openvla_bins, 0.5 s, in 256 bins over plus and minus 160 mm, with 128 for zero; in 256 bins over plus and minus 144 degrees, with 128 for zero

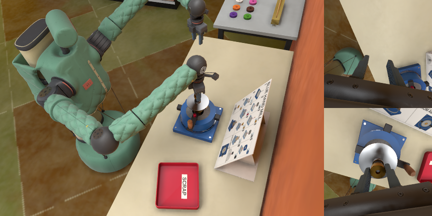R 174 -61 1341, 12 59 80, 18 78 -60, 35. L 198 -380 1523, 12 59 80, 59 61 -53, 44. Base. Camera 1288, -12 -59 -80

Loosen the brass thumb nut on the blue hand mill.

129 128 128 128 127 127 106 128 128 128 128 128 128 103 128 128 128
